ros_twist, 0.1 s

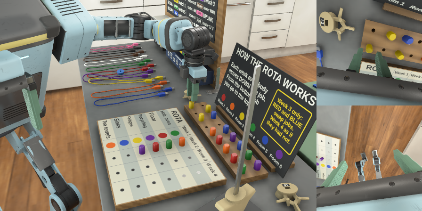R 492 -109 1043, 0 0 -100, 0 -100 0, 110. L 370 545 811, -1 -1 -100, 87 -49 0, 30. Base. Camera 917 -196 1307, -60 62 -51, 72 69 -1

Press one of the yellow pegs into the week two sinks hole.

right_twist: {linear: {x: 0.000, y: 0.000, z: 0.000}, angular: {x: 0.00, y: 0.00, z: 0.00}}
right_gripper: {position: 0.110}
left_twist: {linear: {x: 0.000, y: 0.000, z: 0.000}, angular: {x: 0.00, y: 0.00, z: 0.00}}
left_gripper: {position: 0.030}
cmd_vel: {linear: {x: 0.000, y: 0.000}, angular: {z: 0.00}}
